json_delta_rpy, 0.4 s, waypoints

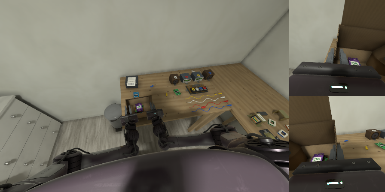R 506 -137 919, 100 1 -10, 1 -100 -1, 2. L 499 42 921, 99 6 -10, 6 -100 2, 17. Base. Head -10 53. Camera 127 -14 1547, 59 -11 -80, -18 -98 0

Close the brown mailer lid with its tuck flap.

{"right": {"position": {"x": -0.8, "y": -0.5, "z": -1.1}, "rotation": {"roll": 0.1, "pitch": 0.4, "yaw": -0.1}, "grip": 0.00}, "left": {"position": {"x": -60.8, "y": 17.4, "z": 17.7}, "rotation": {"roll": 1.5, "pitch": 1.1, "yaw": -4.2}}}
